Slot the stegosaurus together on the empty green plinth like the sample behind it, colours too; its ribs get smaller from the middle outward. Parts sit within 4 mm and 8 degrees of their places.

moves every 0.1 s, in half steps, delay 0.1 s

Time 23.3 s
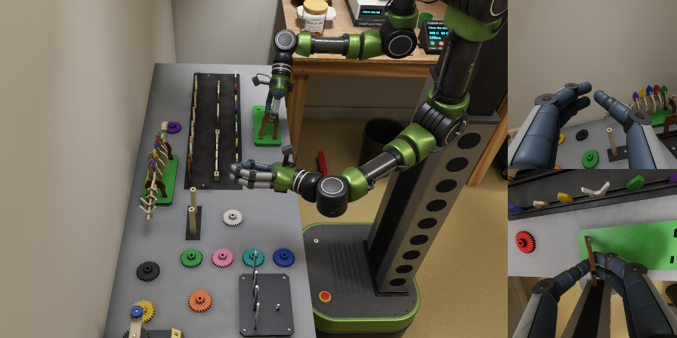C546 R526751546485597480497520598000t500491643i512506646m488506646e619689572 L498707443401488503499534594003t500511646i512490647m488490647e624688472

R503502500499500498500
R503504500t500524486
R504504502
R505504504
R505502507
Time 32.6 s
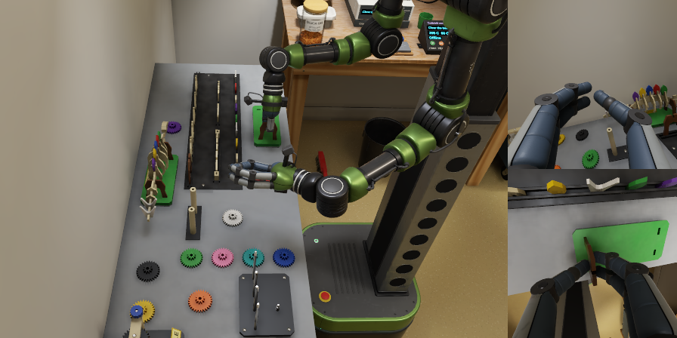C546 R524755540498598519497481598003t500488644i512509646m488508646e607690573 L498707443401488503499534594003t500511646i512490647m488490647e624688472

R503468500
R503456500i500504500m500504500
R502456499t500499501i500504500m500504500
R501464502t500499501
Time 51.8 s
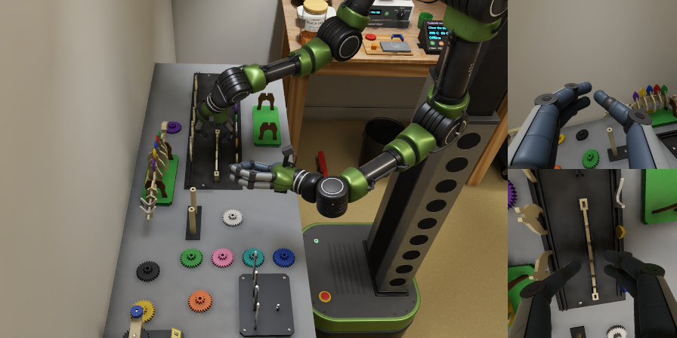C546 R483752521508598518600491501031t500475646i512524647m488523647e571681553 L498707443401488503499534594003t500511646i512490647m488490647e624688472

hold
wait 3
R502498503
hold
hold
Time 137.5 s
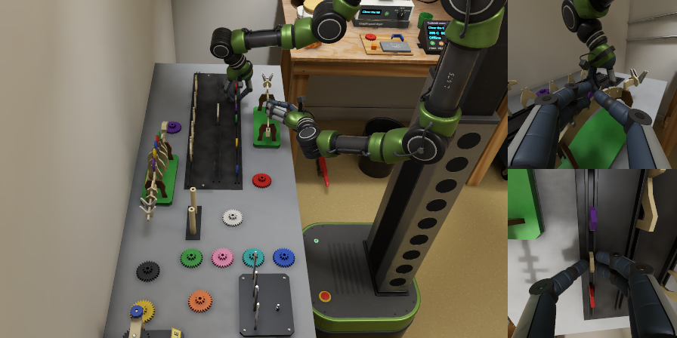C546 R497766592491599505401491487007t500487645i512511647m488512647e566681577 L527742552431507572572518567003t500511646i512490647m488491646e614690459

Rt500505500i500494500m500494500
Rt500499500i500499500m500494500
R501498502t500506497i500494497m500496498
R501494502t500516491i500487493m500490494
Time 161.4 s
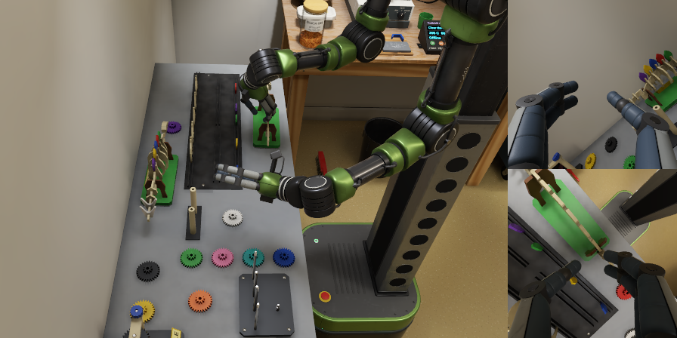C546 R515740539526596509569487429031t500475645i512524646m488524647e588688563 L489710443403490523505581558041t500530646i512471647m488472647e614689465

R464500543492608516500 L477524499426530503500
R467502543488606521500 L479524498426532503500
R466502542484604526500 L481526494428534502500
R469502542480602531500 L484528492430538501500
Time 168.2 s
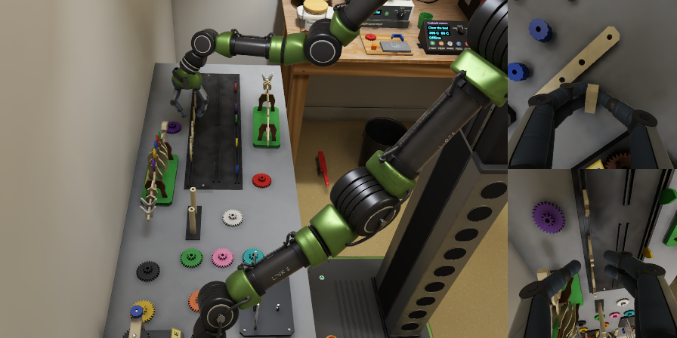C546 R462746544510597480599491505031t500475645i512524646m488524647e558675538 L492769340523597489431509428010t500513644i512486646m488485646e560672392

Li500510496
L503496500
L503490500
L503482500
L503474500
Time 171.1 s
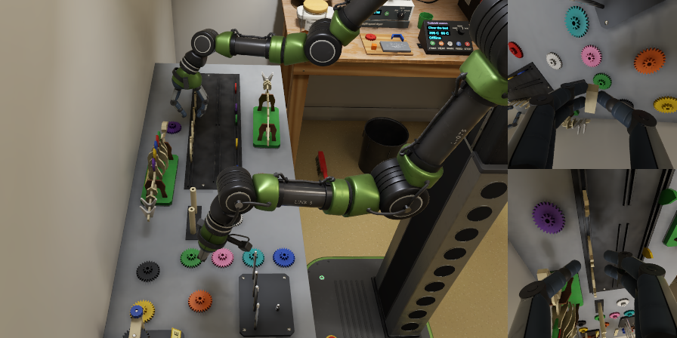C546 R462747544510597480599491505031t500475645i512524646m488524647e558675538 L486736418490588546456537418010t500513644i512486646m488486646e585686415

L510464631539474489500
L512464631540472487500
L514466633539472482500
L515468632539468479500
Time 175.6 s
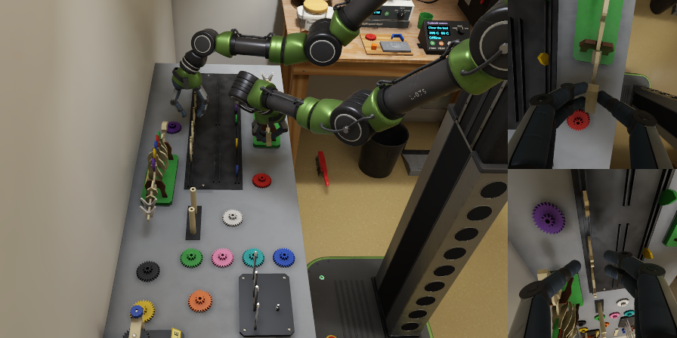C546 R463747544510597479599491505031t500475645i512524646m488524647e558675538 L524748520498597523600502503010t500513644i512486646m488486646e571674451

hold
L502502499
R502498499 L500502497501500502500
hold
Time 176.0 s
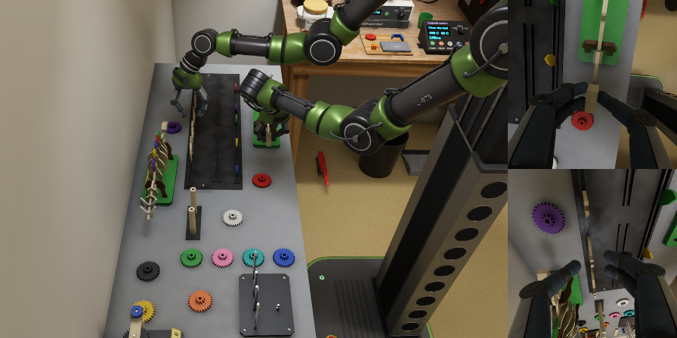C546 R462747544510597479599491505031t500475645i512524646m488524647e558675538 L524748520493597523600507504010t500513644i512486646m488486646e573676450

hold
L503498498
hold
hold
L503500498
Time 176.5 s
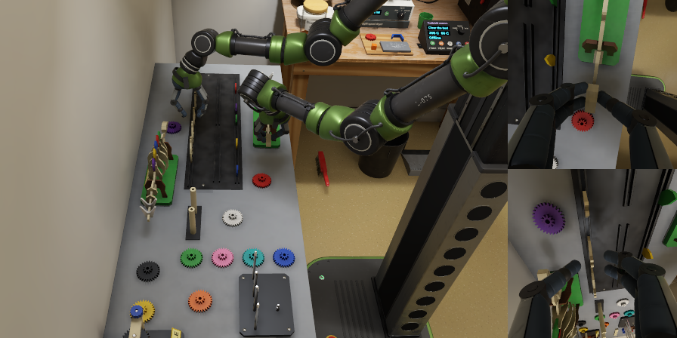C546 R462747545510597479599491505031t500475645i512524646m488524647e558675538 L524748520493597524600507504010t500513644i512486646m488486646e574676449

L503504498
L503506498501502502500
L503506498
L503506498
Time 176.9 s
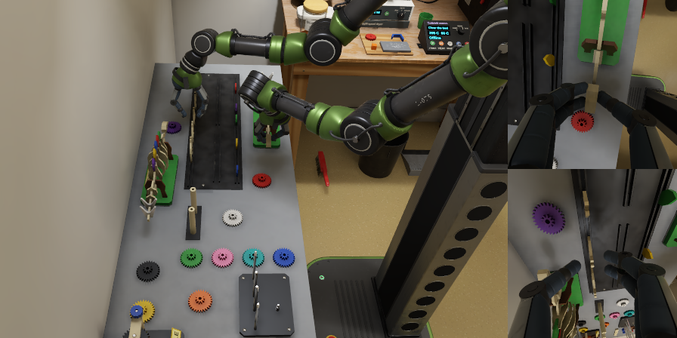C546 R462747545510597479599491505031t500475645i512524646m488524647e558675538 L524749520492597524600507503010t500513644i512486646m488486646e574676449

L503506498500502503500
L503504498
L503502498
hold
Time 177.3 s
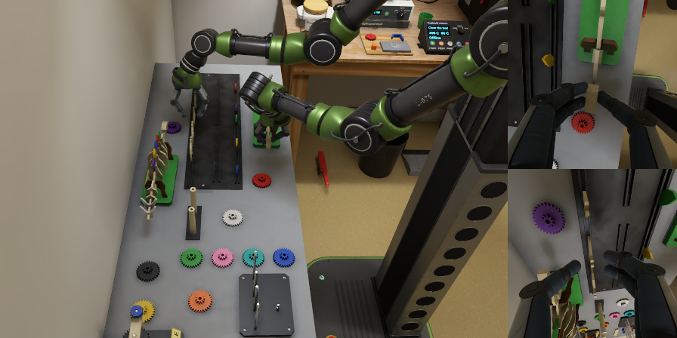C546 R462747545510597479599491505031t500475645i512524646m488524647e558675538 L524750520491597524600508502010t500513644i512486646m488486646e574676450

hold
Lt500495498i500505498m500505498
Lt500501500i500501500m500501500
L502498496t500502500i500499500m500499500
L502496496t500502500i500497500m500497500
L502490499t500502500
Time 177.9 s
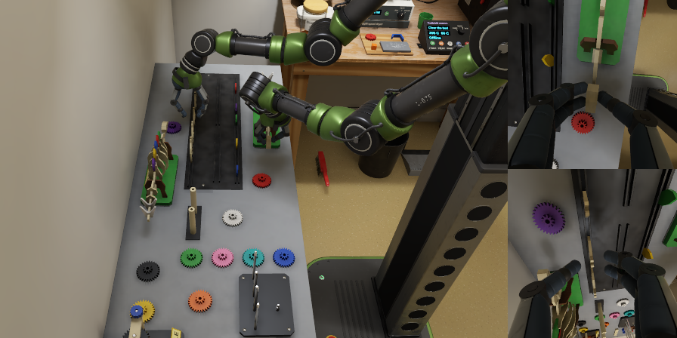C546 R462747545510597479599491505031t500475645i512524646m488524647e558675538 L524750520491597524600508502013t500515644i512485646m488485646e574676449

L502482499t500501500
L502474499t500501500i500498500
L503470498t500502500m500499500
L503472498t500503501m500499501
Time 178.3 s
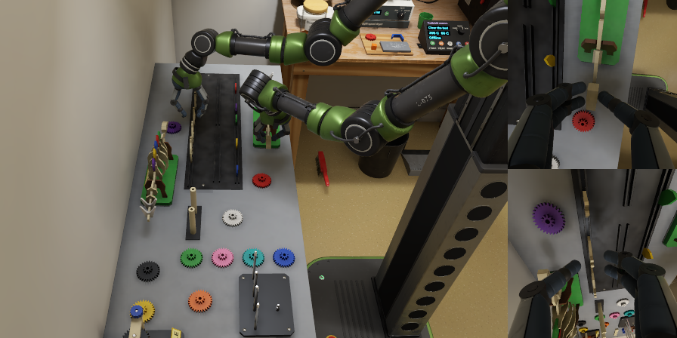C546 R462747545510597479599491505031t500475645i512524646m488524647e558675538 L524747520491597524600508502017t500517644i512483646m488483646e574676449

L503476498i500499501m500499501
L502484499
Lm500499500
Lt500501500
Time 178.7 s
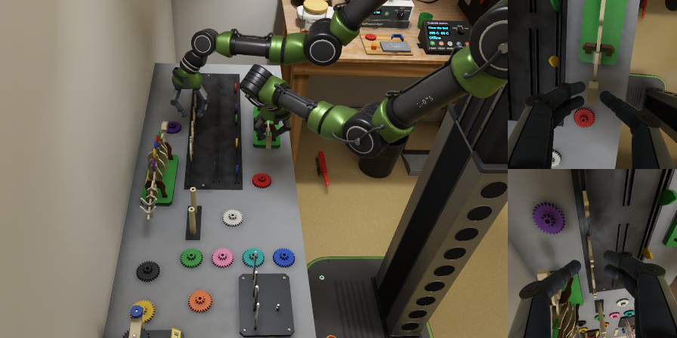C546 R462747545510597479599491505031t500475645i512524646m488524647e558675538 L524744520491597524600508502021t500519645i512481647m488481647e575677449

hold
hold
L493474483523496501500
L480450465547492504500
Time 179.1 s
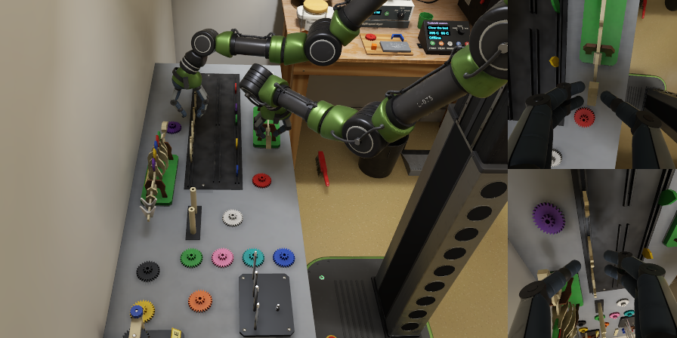C546 R462747545510597479599491505031t500475645i512524646m488524647e558675538 L524743520491596526600508503022t500520645i512481647m488481647e575677448

L459434439565486508500
L442430416570478512500
L431436400566472517500
L428442392558468520500
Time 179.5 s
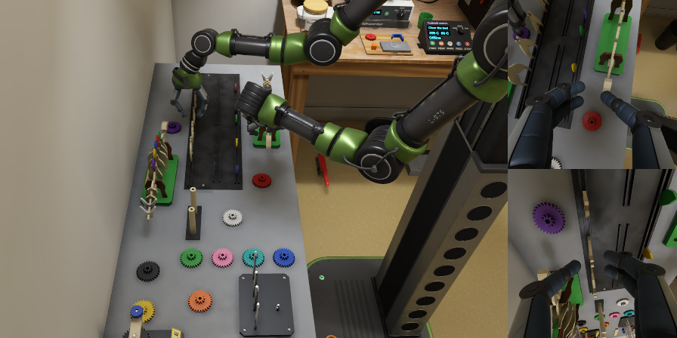C546 R462747544510597479599491505031t500475645i512524646m488524647e558675538 L515732509482580557598510517022t500520645i512481647m488481647e583684432

L429450386549466524500
L434454383543464526500
L438458379539464527500
L445460375535462529500
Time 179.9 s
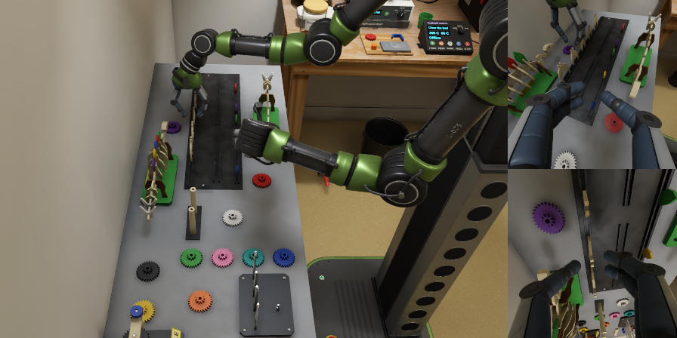C546 R462747545510597479599491505031t500475645i512524646m488524647e558675538 L503724490460559570591516539022t500520645i512481647m488481647e593688421

L452464370531462530500
L458468368526460530500
L466470367522460531500
L471472366519458530500
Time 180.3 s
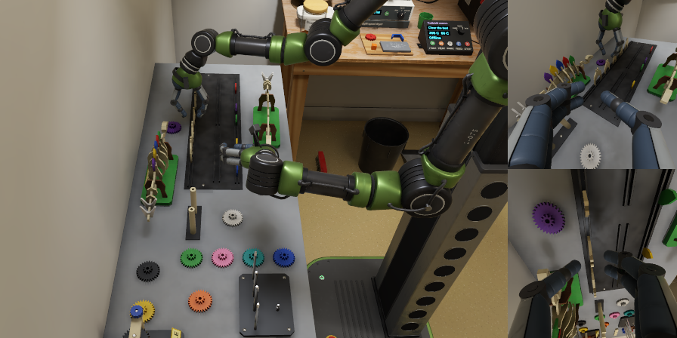C546 R462747544510597479599491505031t500475645i512524646m488524647e558675538 L494717466434536565574523563022t500520645i512481647m488481647e603689417

L480472365516458530500
L486474363515458531500
L495476361512458531500
L502478361511458529500
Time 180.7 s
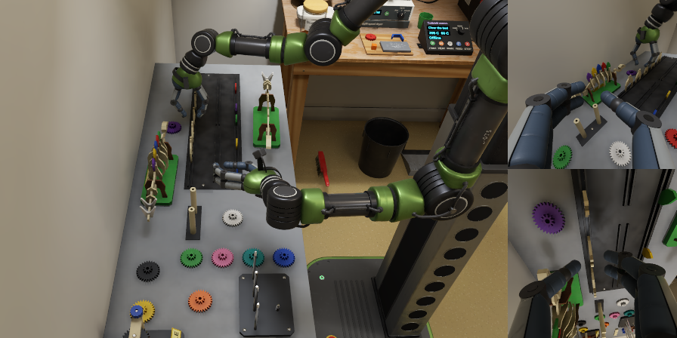C546 R462747544510597479599491505031t500475645i512524646m488524647e558675538 L491713446417520552556527578022t500520645i512481647m488481647e612690417

L509480361508456529500
L516480364506456530500
L522482366504454529500
L529484369501456526500
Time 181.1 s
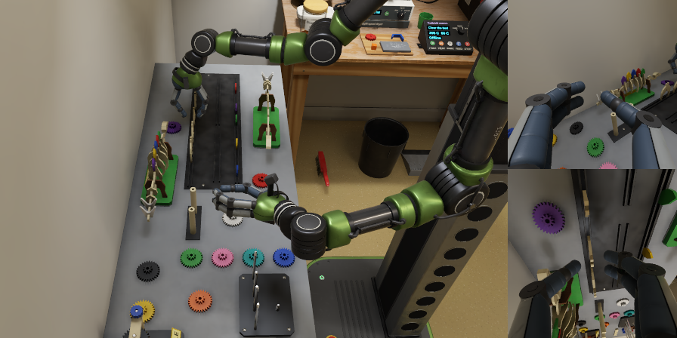C546 R462747544510597479599491505031t500475645i512524646m488524647e558675538 L493709419404502527527531591022t500520645i512481647m488481647e620689420

L533486381500458524500
L533488395500462520500
L531492416500468517500
L528494433499476513500
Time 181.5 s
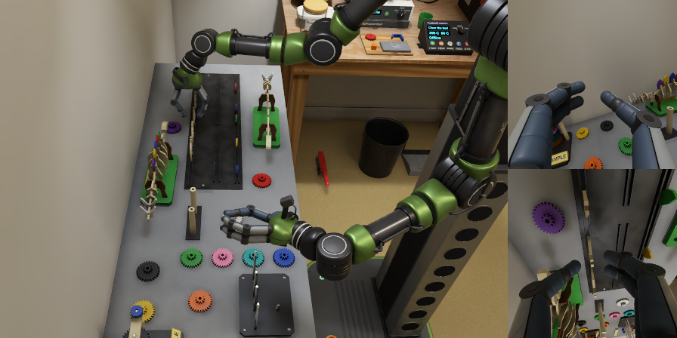C546 R463747544510597479599491505031t500475645i512524646m488524647e558675538 L497707404401491509506533594022t500520645i512481647m488481647e625688425

L519498457499484508500
L511498477
hold
hold
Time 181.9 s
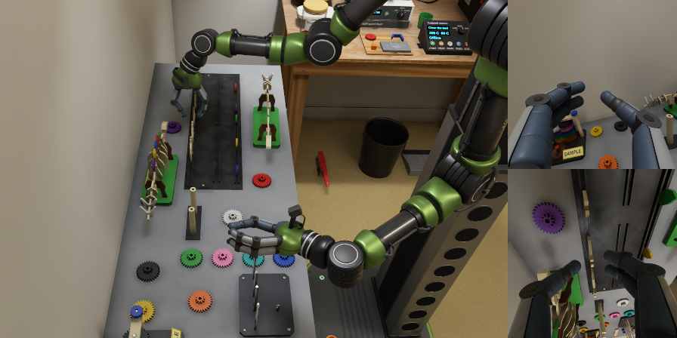C546 R462747544510597480599491505031t500475645i512524646m488524647e558675538 L499707398401488502498534594022t500520645i512481647m488481647e626688426

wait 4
L501500502
hold
hold
L503498500
hold
hold
B500496500
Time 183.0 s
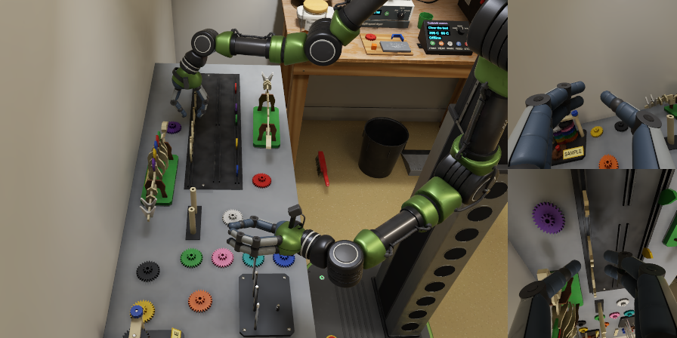C546 R462747544510597480599491505031t500475645i512524646m488524647e558675538 L499707398401488502498534594022t500520645i512481647m488481647e626688426

B500486500
B501473500
B501460500
B501451500
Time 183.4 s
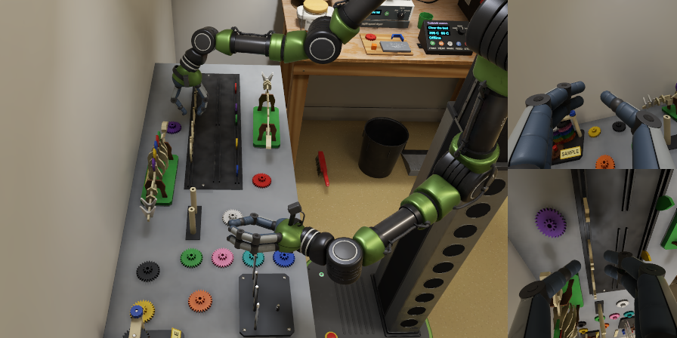C546 R462746550510598480599491505031t500475645i512524646m488524647e557675548 L499707404401488502498533594022t500520645i512481647m488481647e625688437

B501445500
B501444500
B501447500
B501455500
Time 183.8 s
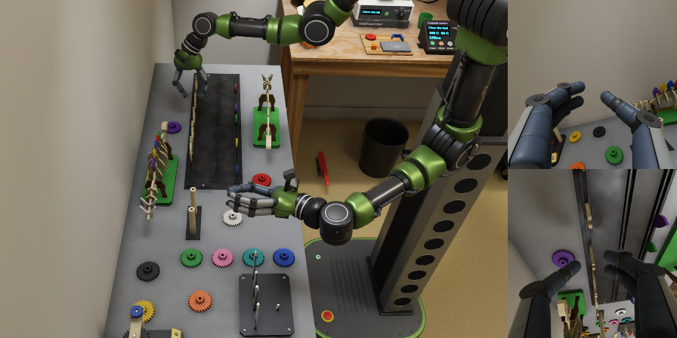C546 R461747576510597479599491505031t500475645i512524646m488524647e556675571 L498707430401488502498534594022t500520645i512481647m488481647e624688460

B501465500
B501478500
hold
hold
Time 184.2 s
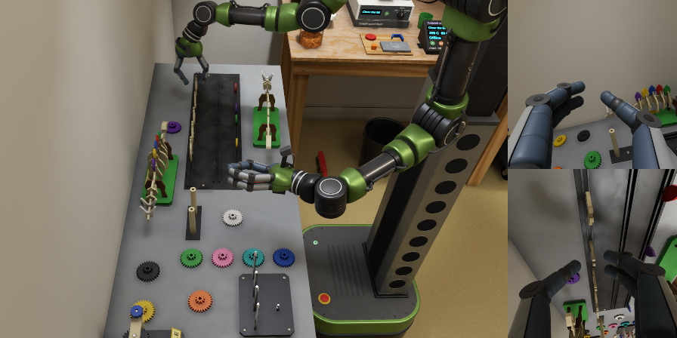C546 R460747589510597479599491506031t500475645i512524646m488524647e555675582 L497707443401488502498534594022t500520645i512481647m488481647e623688471

hold
hold
hold
hold
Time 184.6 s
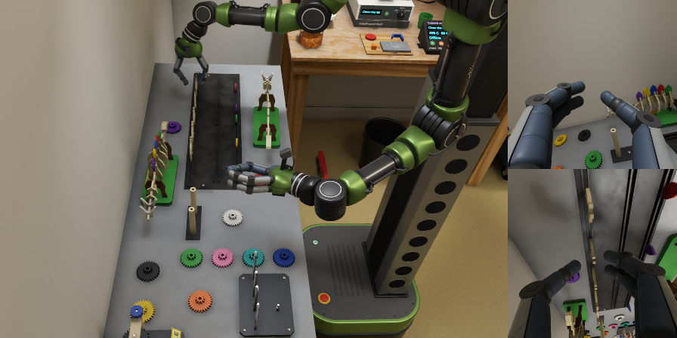C546 R460746587510597480599491505031t500475645i512524646m488524647e555675581 L497707441401488502498534594022t500520645i512481647m488481647e623688470

hold
hold
hold
hold
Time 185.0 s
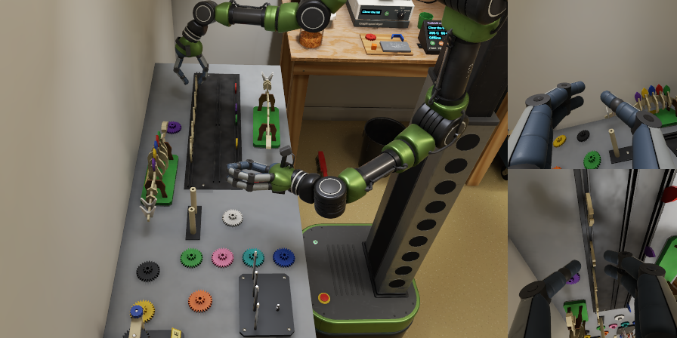C546 R460747589510597479599491505031t500475645i512524646m488524647e555675582 L497707443401488502498534594022t500520645i512481647m488481647e623688470

R506504484508500501500
R509512471516500501500
R512520465518500502500
R510520469516500501500
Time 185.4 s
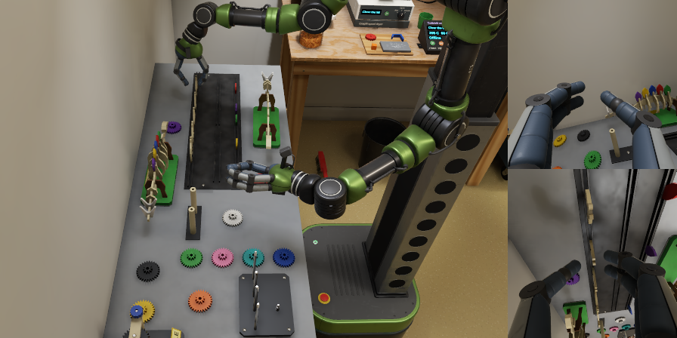C546 R461748586509598484599491505031t500475645i512524646m488524647e557677579 L497707442401488502498534594022t500520645i512481647m488481647e623688470

R508514480
R505506489
hold
hold
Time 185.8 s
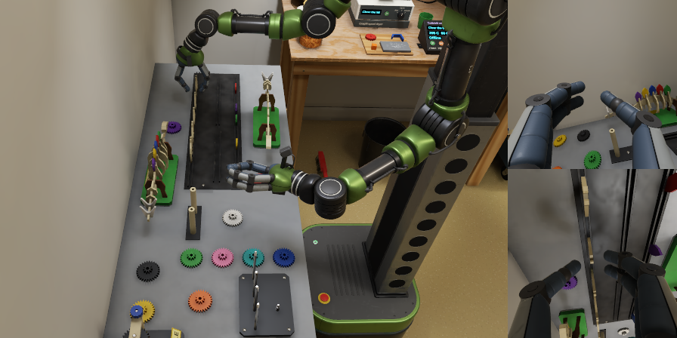C546 R462750582509599490600491505031t500475645i512524646m488524647e558677577 L497707442401488502498534594022t500520645i512481647m488481647e623688470

hold
R502510499t500505500i500495500m500495500
R502522499502502499500
R503534498t500505500m500495500
R503540498t500505500i500495500m500495500
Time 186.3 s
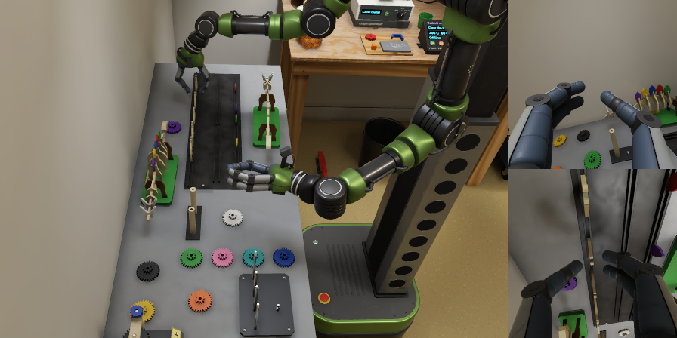C546 R462753582509599490600491504024t500479645i512520646m488520647e557677577 L497707442401488502498534594022t500520645i512481647m488481647e623688470

R502536499t500505500i500495500m500495500
R502528499t500505500i500495500m500495500
R503516500t500505500i500495500m500495500
Rt500505500i500495500m500495500
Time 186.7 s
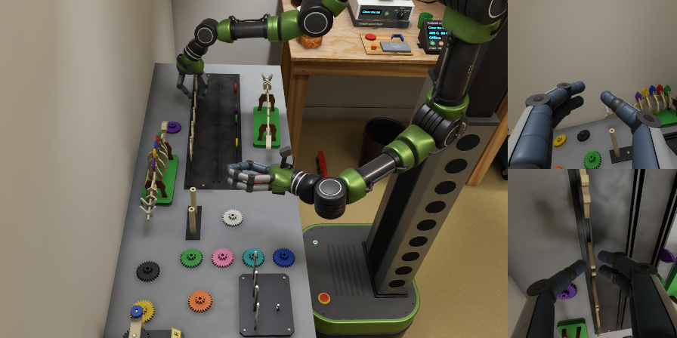C546 R462759582510599490600491504013t500485645i512515647m488515647e556676577 L497707442401488502498534594022t500520645i512481647m488481647e623688470

Rt500505500i500495500m500494500
R502500499t500505500i500495500m500494500
Rt500505500i500495500m500494500
R502498499t500501500i500495500m500499500
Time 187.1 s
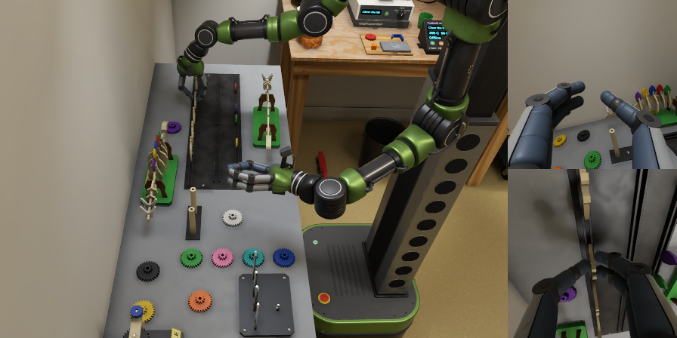C546 R462759582509599490600491504002t500490646i512510647m488509647e556676577 L497707442401488502498534594022t500520645i512481647m488481647e623688470

R502494499t500507496i500495497m500494497
R502490499t500515492i500489495m500488494
R502482499t500521488i500485492m500483491
R503478500m500484492
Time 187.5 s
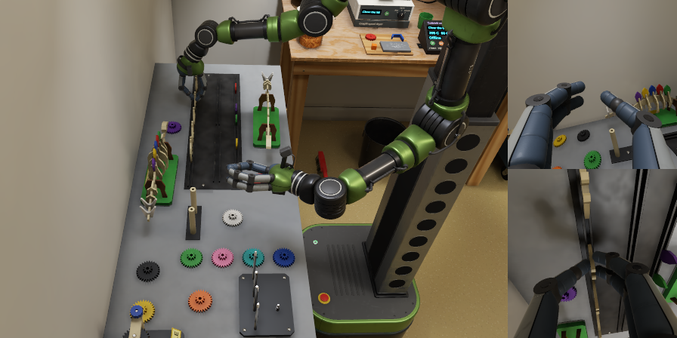C546 R461758582509599490600491504000t500491645i512508646m488508647e556676577 L497707442401488502498534594022t500520645i512481647m488481647e623688470

R503480500
Rt500519490
hold
hold
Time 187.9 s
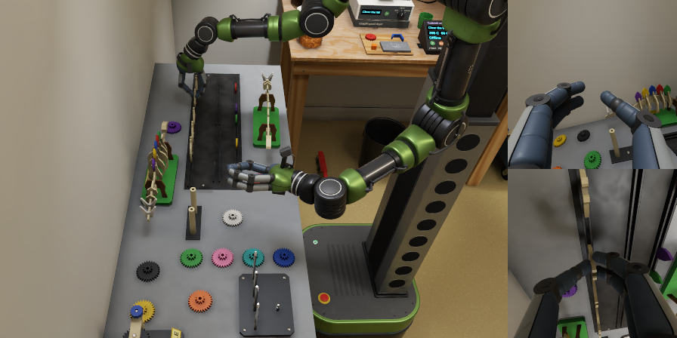C546 R462756582509599490600491504000t500492644i512508646m488508646e557677577 L497707442401488502498534594022t500520645i512481647m488481647e623688470

hold
R513474493500494500500
R526450484500482500500
R556438465500460500500
R585438447500440500500
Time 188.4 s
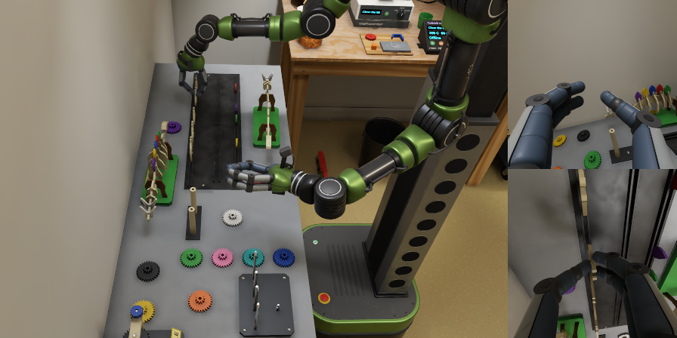C546 R465750580510599491599491512000t500492644i512508646m488508646e562679576 L497707442401488502498534594022t500520645i512481647m488481647e623688470

R607442433500424497500
R615444428500416497500
R617444426500414497500
R616446425500414497500
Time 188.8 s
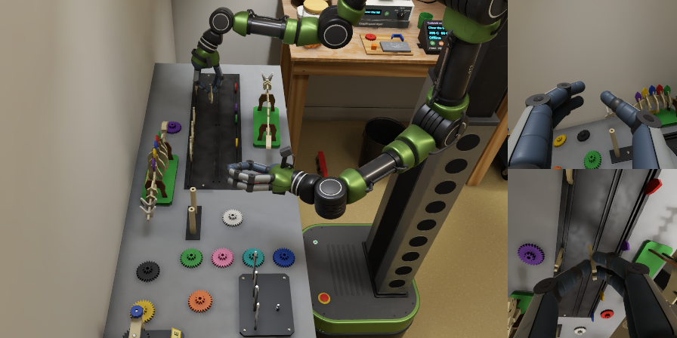C546 R483741569513599498584490554000t500492644i512508646m488508646e576685573 L497707442401488502498534594022t500520645i512481647m488481647e623688470

R617446426500414497500
R619446425499412496500
R619446425499412496500
R619448425499414496500
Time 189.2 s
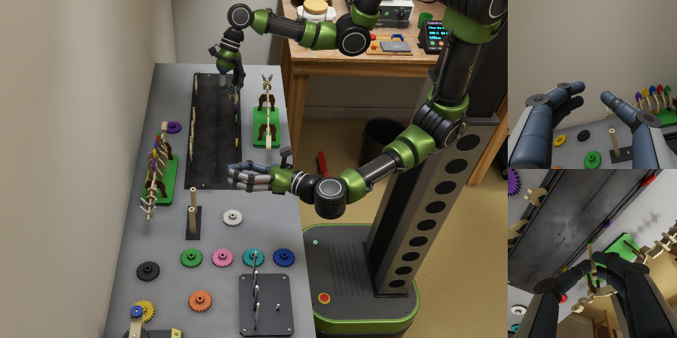C546 R502732557513599505548489587000t500492644i512508646m488508646e588688570 L497707442401488502498534594022t500520645i512481647m488481647e623688470

R617460426500414497500
R613478431500418497500
R584518450500438497500
R552554470500462497500
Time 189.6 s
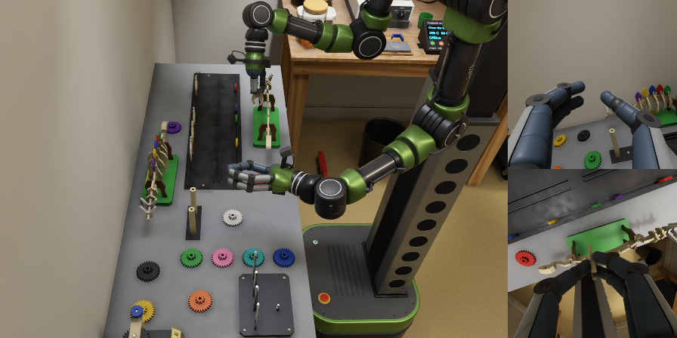C546 R518727547510599511508488599000t500492644i512508646m488508646e598689569 L497707442401488502498534594022t500520645i512481647m488481647e623688470

R525572487
R509568496
R504546499
Rt500518491i500484492m500484492
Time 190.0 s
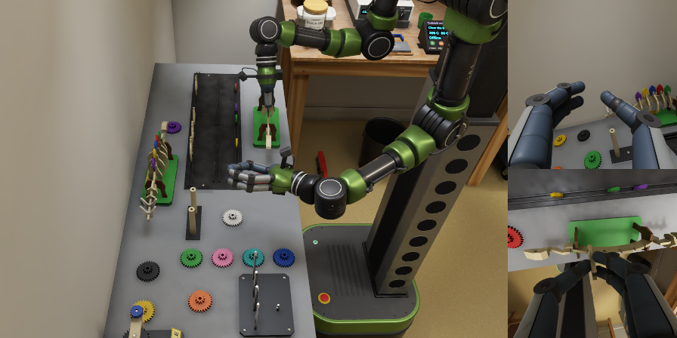C546 R523738544510599513497487599000t500492644i512508646m488508646e601690570 L497707442401488502498534594022t500520645i512481647m488481647e623688470

hold
hold
hold
hold
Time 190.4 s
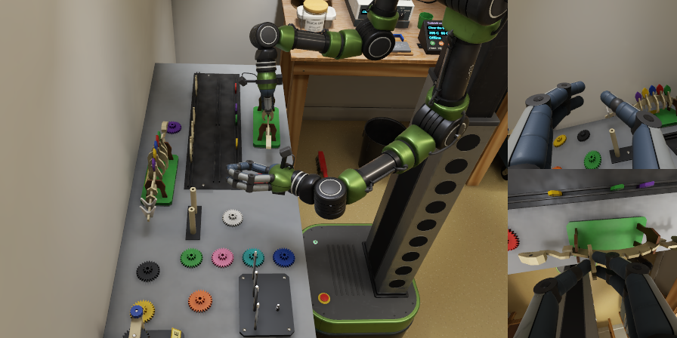C546 R523739544510599513497487599000t500492644i512508646m488508646e601690570 L497707442401488502498534594022t500520645i512481647m488481647e623688470

R501502502
R502504503497500500500
R504506502
R504508502
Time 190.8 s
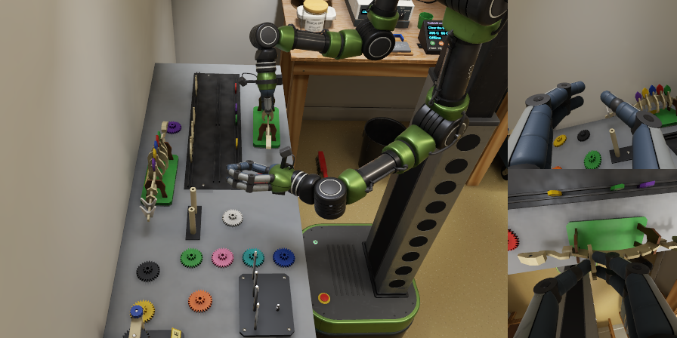C546 R523740544511599512497489599000t500492644i512508646m488508646e601690570 L497707442401488502498534594022t500520645i512481647m488481647e623688470

R503508500
R503508500
R503508500
R503510500
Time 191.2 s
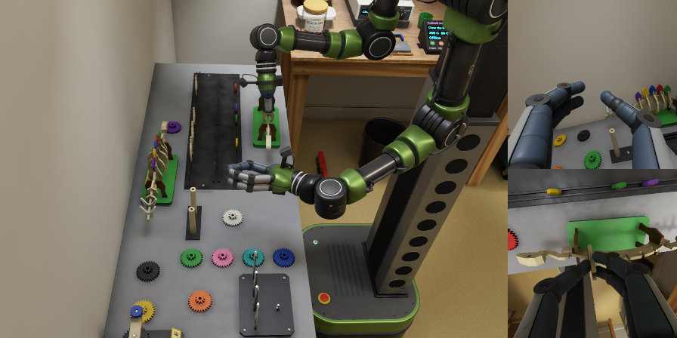C546 R523741544510599512497489599000t500492644i512508646m488508646e602690570 L497707442401488502498534594022t500520645i512481647m488481647e623688470

R503510500
R503510500
R503510500
R503512500
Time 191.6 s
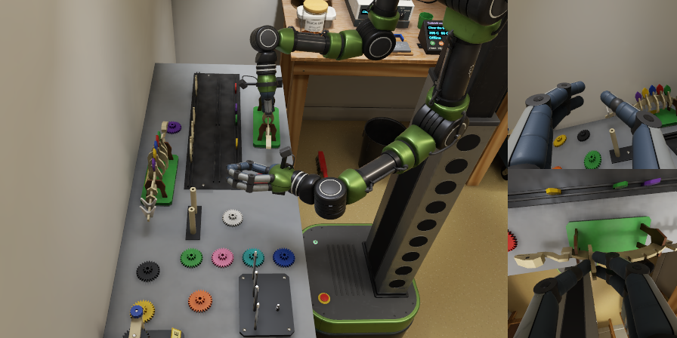C546 R523743544510599512497489599000t500492644i512508646m488508646e602690570 L497707442401488502498534594022t500520645i512481647m488481647e623688470

R503512500
R503510500
hold
hold
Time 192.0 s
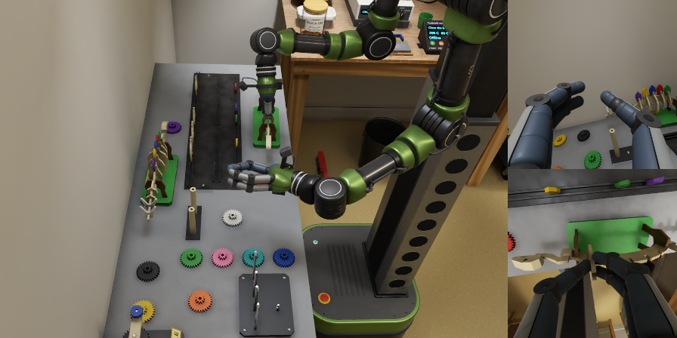C546 R523744544510599512497489599000t500492644i512508646m488507646e602690570 L497707442401488502498534594022t500520645i512481647m488481647e623688470

hold
Rt500514494i500488495m500488495
R501498502t500505498i500496498m500496498
Rt500499500i500501500m500501500
R500496500t500498500i500502500m500502500
R500490500t500497500i500503500m500503500
R503482500
